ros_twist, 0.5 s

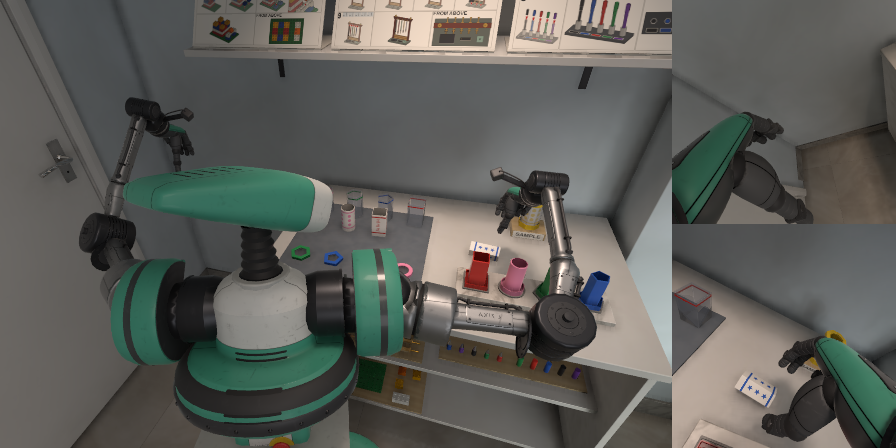R 447 -582 166, 9 21 -97, 94 -35 1, 63, tips 15 8 124, 24 86 126, 7 86 125, -10 40 66, -21 39 60. L 669 327 287, 0 0 -100, -100 0 0, 96, tips 15 12 123, 21 -106 124, 4 -106 125, -13 -107 122, -28 -104 102. Base. Camera -380 -150 784, 81 2 -59, -1 -100 -5

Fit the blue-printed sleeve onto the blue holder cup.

right_twist: {linear: {x: 0.050, y: -0.037, z: -0.103}, angular: {x: 0.40, y: -0.15, z: -0.17}}
right_gripper: {position: 0.066}
right_thumb: {thumb_x: 0.000, thumb_y: 0.000, thumb_z: 0.000}
right_index: {index_x: 0.000, index_y: 0.000, index_z: 0.000}
right_middle: {middle_x: 0.000, middle_y: 0.000, middle_z: 0.000}
right_ring: {ring_x: 0.000, ring_y: 0.000, ring_z: 0.000}
right_little: {little_x: 0.000, little_y: 0.000, little_z: 0.000}
left_twist: {linear: {x: 0.000, y: 0.000, z: 0.000}, angular: {x: 0.00, y: 0.00, z: 0.00}}
left_gripper: {position: 0.096}
left_thumb: {thumb_x: 0.000, thumb_y: 0.000, thumb_z: 0.000}
left_index: {index_x: 0.000, index_y: 0.000, index_z: 0.000}
left_middle: {middle_x: 0.000, middle_y: 0.000, middle_z: 0.000}
left_ring: {ring_x: 0.000, ring_y: 0.000, ring_z: 0.000}
left_little: {little_x: 0.000, little_y: 0.000, little_z: 0.000}
cmd_vel: {linear: {x: 0.000, y: 0.000}, angular: {z: 0.000}}
